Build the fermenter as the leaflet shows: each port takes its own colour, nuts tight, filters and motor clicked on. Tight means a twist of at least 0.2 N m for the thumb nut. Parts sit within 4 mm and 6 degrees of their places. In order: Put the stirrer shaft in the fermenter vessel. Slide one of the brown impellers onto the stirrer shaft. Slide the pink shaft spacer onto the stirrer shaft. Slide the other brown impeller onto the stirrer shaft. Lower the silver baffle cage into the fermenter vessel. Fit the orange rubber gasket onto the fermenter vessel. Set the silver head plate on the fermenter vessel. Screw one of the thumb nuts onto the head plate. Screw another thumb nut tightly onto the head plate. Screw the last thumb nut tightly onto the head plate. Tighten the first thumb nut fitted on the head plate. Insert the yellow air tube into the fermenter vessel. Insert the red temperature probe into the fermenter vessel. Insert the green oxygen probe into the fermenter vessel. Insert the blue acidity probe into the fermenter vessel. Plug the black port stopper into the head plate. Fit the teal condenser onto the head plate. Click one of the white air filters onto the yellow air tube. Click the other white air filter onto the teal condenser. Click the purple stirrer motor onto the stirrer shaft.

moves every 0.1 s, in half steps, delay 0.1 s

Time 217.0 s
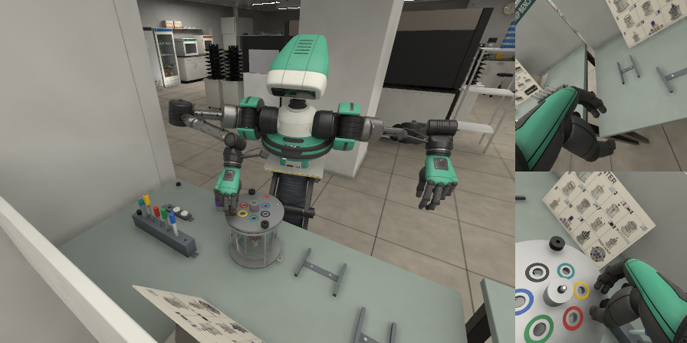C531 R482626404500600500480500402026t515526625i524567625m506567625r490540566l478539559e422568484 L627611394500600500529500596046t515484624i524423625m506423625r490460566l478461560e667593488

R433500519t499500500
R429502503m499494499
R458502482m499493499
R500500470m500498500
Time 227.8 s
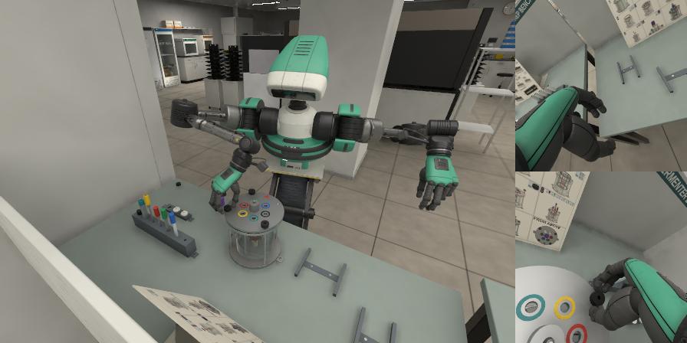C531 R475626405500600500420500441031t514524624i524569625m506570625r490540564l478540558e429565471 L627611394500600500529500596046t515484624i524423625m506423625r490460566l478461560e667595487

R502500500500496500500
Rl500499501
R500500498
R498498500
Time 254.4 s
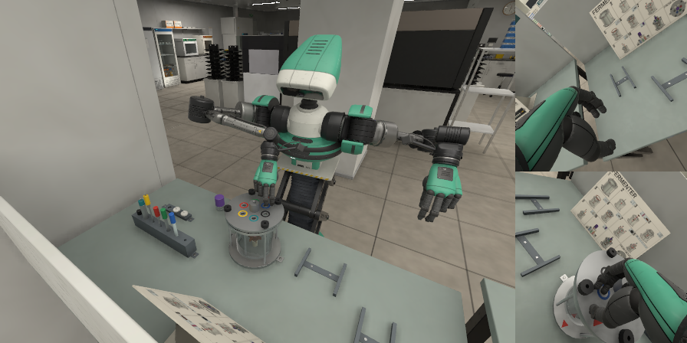C531 R512627416500600500479500402025t515527624i524567625m506567625r490541566l479539559e443565484 L620611381500600500545500589046t515484624i524423625m506423625r490460566l478461560e676594466

R507498481
R517498466e523490467
R543500467
R565500480
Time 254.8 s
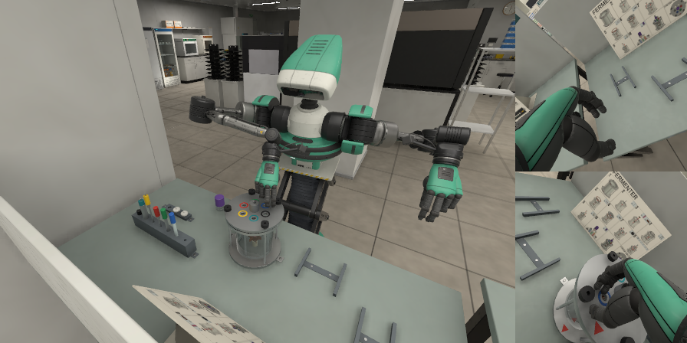C531 R514627413500600500479500402025t515527624i524566625m506567625r490541566l479539559e446564480 L621611381500600500545500589046t515484624i524423625m506423625r490460566l478461560e676594466

R564498500
R546500518t511508500
R500500532
R457500535t501501500e464498546
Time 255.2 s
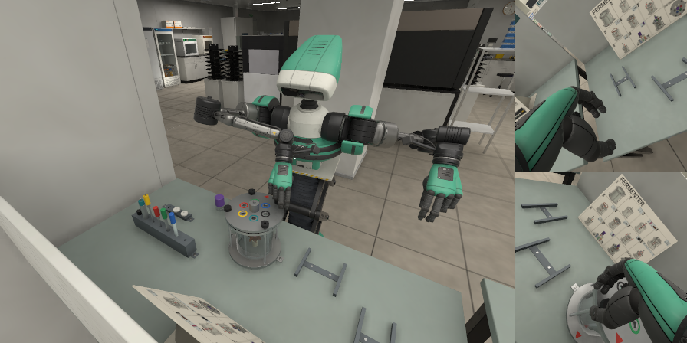C531 R525627412500600500480500402026t515526625i524566625m506567625r490541566l479539559e453563472 L621611381500600500545500589046t515484624i524423625m506423625r490460566l478461560e676594466

R433500519t499500500
R431502503
R462502483m500496499
R500500468m500499500
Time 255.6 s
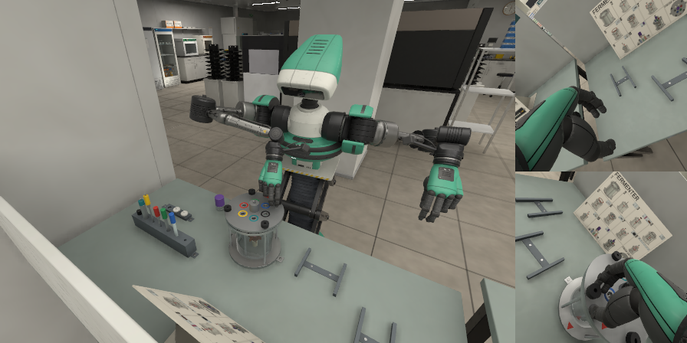C531 R514627416500600500480500402026t515527624i524569626m506568626r490541566l479539559e445564482 L621611381500600500545500589046t515484624i524423625m506423625r490460566l478461560e676594466

R543500467
R565500478e544490443
R564500502e538488457
R544500518t512508500e519494478
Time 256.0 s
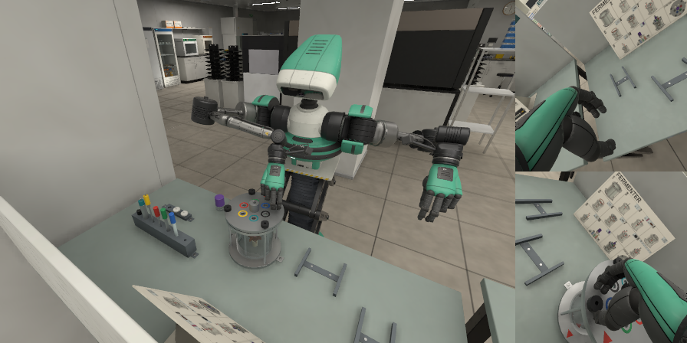C531 R519627411500600501480501402032t505519624i524566625m506567625r490541566l479539559e450563475 L620611381500600500545500589046t515484624i524423625m506423625r490460566l478461560e676594466

R500500530e490496513
R459500535t501501500e464502542
R433500521t499500500e454506558
R431502503m499495498
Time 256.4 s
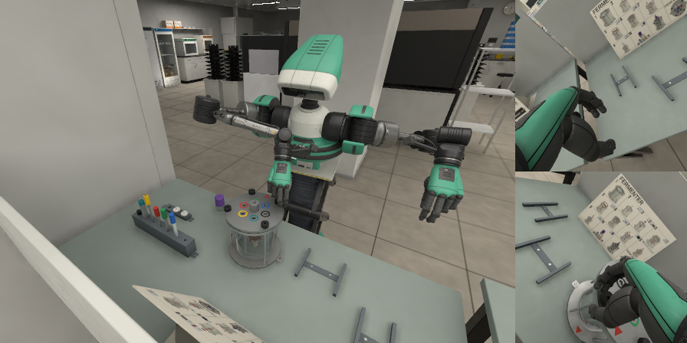C531 R522627415500600500480500402027t516527624i524566625m507572627r490541566l479539559e449563476 L621611381500600500545500589046t515484624i524423625m506423625r490460566l478461560e676594466

R460502483m499495498
R500500468m500499500
R543500467
R567500479
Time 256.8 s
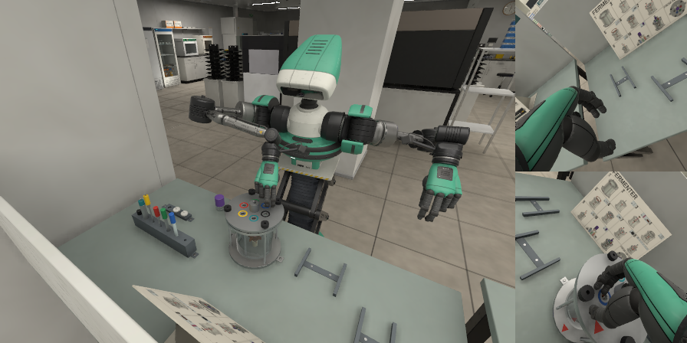C531 R513627413500600500479500402025t515526624i524567625m506566625r490541566l479539559e445564481 L620611381500600500545500589046t515484624i524423625m506423625r490460566l478461560e676594466

R564500500e536490456
R544500518t511509500e521488479
R500500532
R459500535t501501500
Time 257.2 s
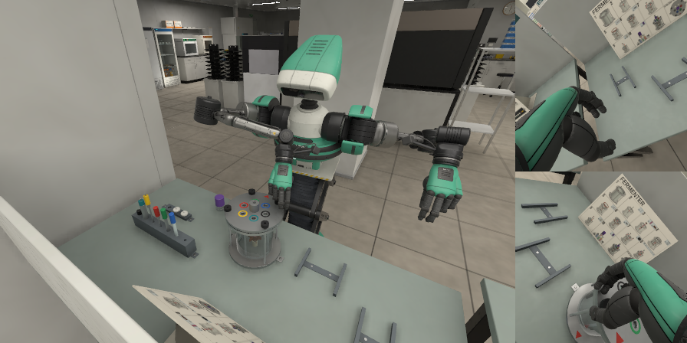C531 R525627412500600500479500402026t515526625i524566625m506566625r490541566l479539559e453562472 L621611381500600500545500589046t515484624i524423625m506423625r490460566l478461560e676594466

R433500519
R431502503t499499500m499495498
R460502483m499496499
R500502468m500499500e513494481
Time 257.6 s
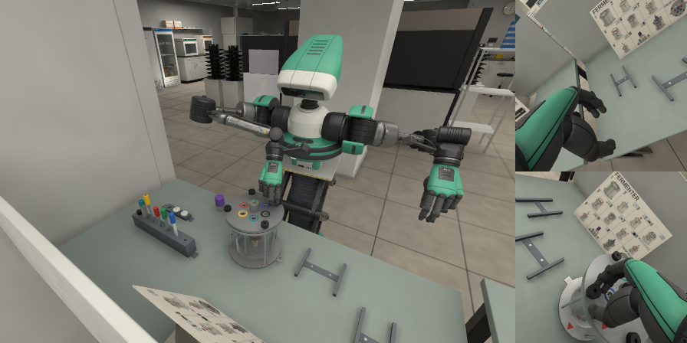C531 R514627416500600500480500402026t516527625i524569626m507567626r490541566l479539559e445564482 L621611381500600500545500589046t515484624i524423625m506423625r490460566l478461560e676594466

R543502467t499500500
R567502479
R564500500
R546500518t513508500m500501500
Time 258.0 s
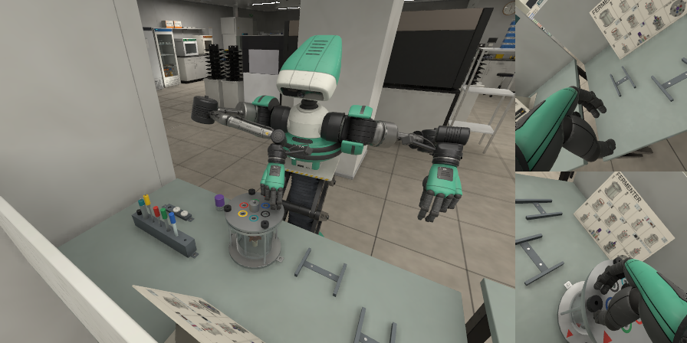C531 R519627411500600501479501402032t504520624i524566625m506566625r490541566l479539559e450563475 L620611381500600500545500589046t515484624i524423625m506423625r490460566l478461560e676594466

R500500530
R459500535t501501500e464500544
R433500521e456502559
R431502503m499495499
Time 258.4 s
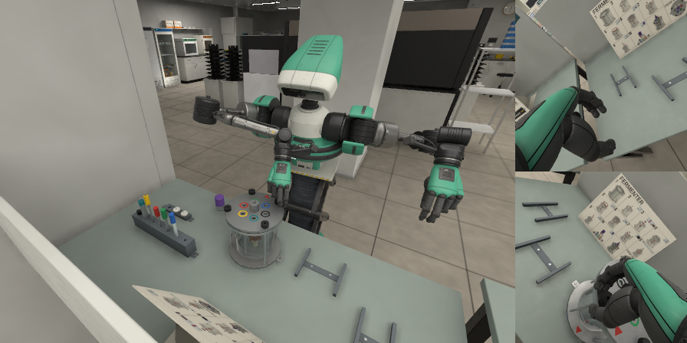C531 R522627415500600500480500402027t516527624i524566625m507572626r490541566l479539559e449563476 L621611381500600500545500589046t515484624i524423625m506423625r490460566l478461560e676594466

R460502483m499495499
R500500468
R543500467
R567502479
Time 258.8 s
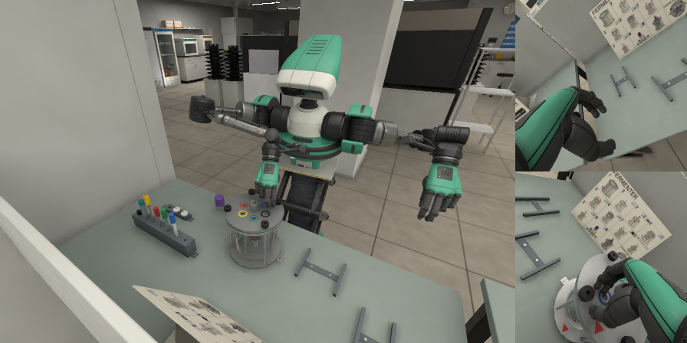C531 R514627413500600500480500402025t515526625i524567625m506566625r490541566l479539559e446564480 L620611381500600500545500589046t515484624i524423625m506423625r490460566l478461560e676594466

R564502500m500501500e536490456
R548500520t514506501
R516500530t514509499
R483502534t505504499m504494498
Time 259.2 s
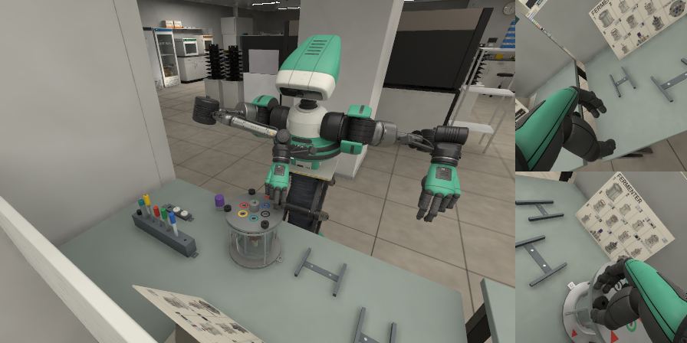C531 R521627412499600500478500403030t513524625i524566625m503573627r490541566l479539559e452562473 L619611381500600500545500589046t515484624i524423625m506423625r490460566l478461560e676594466

R455502522t501500500m504489497
R439500504t497498500m501492498
R458502484m500492498e485502522
R494500469m500500501
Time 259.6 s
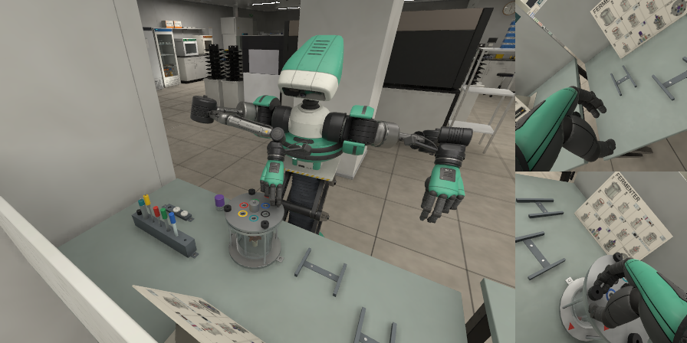C531 R515627416500600500480500402025t517528624i524569626m507566625r490541566l479539559e445564481 L622611381499600500545500589046t515484624i524423625m506423625r490460566l478461560e677594466

R541500467m500503501
R569500479
R566500501t505502501
R546500518t513506501m499499500e523490477
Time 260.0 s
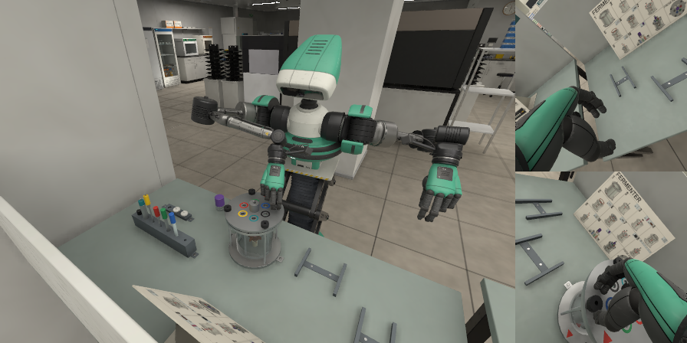C531 R519627411500600501479501402032t503520623i524566625m507566625r490541566l479539559e450564475 L620611381500600500545500589046t515484624i524423625m506423625r490460566l478461560e676594466

R498500532t504508499i500498500m499497499r500500499
R461498533t501501500i500501500m499500500r500500501
R460498511i500501500m500501500
R473502488r500500501
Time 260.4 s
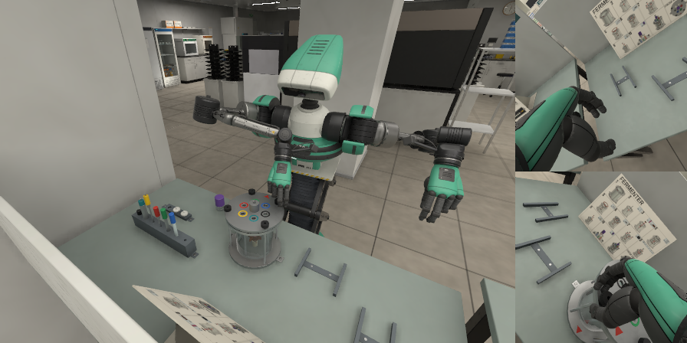C531 R522627415500600500480500402025t515528624i524566625m507571626r490540565l479539559e450563475 L621611381500600500545500589046t515484624i524423625m506423625r490460566l478461560e676594466

R490500485m500494499
Rm500498500
Rm501500500
Rt500501500m500501500
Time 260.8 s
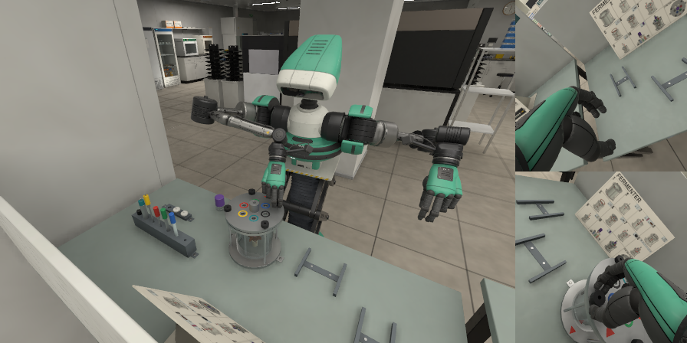C531 R519627414500600500480500402025t515526625i524567625m506566625r490540566l479539559e448563477 L621611381500600500545500589046t515484624i524423625m506423625r490460566l478461560e676594466

Rt500504500i500498500m500497500
Rt500506500i500496500m500495500
Rt500501500i500496500m500495500
Ri500496500m500495500
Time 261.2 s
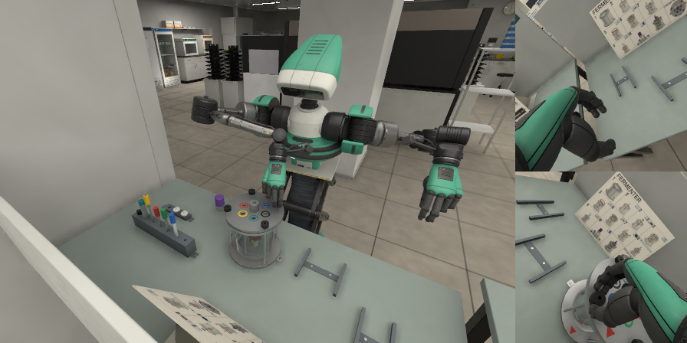C531 R519627414500600500479500402022t515527625i524565625m506564625r490540566l479539559e448563477 L621611381500600500545500589046t515484624i524423625m506423625r490460566l478461560e676594466

R498500500i500495500m500499500
hold
Ri500495500m500501499
Rt500510498i499497499m499495498r500500499
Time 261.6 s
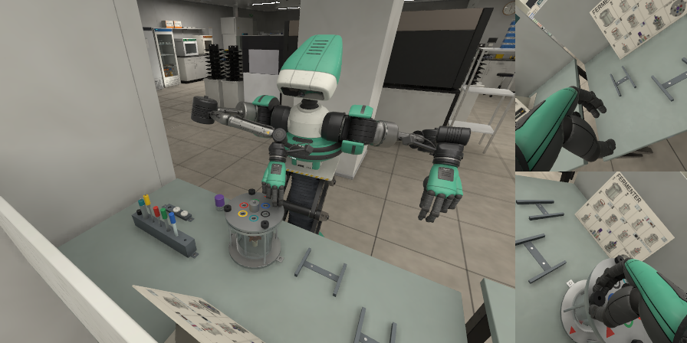C531 R519627414500600500479500402020t516526625i524561626m507562626r490540566l479539559e448563477 L621611381500600500545500589046t515484624i524423625m506423625r490460566l478461560e676594466

Rt501522493i498491496m499489495r500500497l500501498
R500500502500508500500t503533487i497486494m499484493l500500497
R500500500500514500500t503534485i497484493m499484492r500500497l501500497
R500500500500518500500t503533486r500500497l501501498
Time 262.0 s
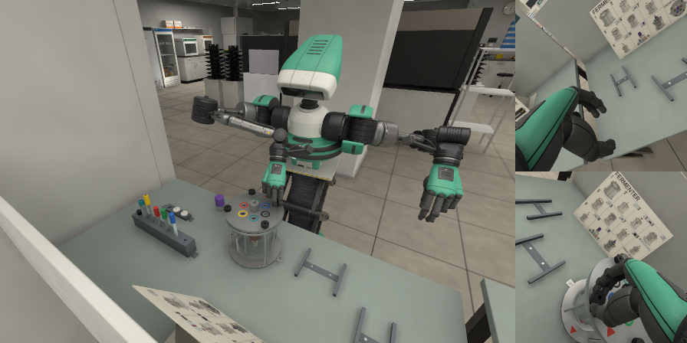C531 R519627414500600500476500403016t516530624i524560625m506561625r490540564l479539557e449563476 L621611381500600500545500589046t515484624i524423625m506423625r490460566l478461560e676594466

R498500500500518500500m499483492r500500497l501501498
R498500500500518500500r500500497l500500498e512492487
R498500500500518500500r500500497l500500498
R498500500500518500500
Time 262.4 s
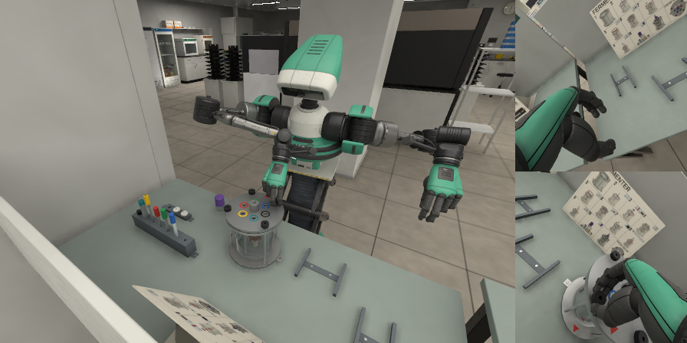C531 R519627414500600500464500407015t514530624i524559625m505561625r490540560l479540554e451563474 L621611381500600500545500589046t515484624i524423625m506423625r490460566l478461560e676594466

R498498502500518500500r500501497l500501498
hold
hold
Rt507532486r499501499l500501499
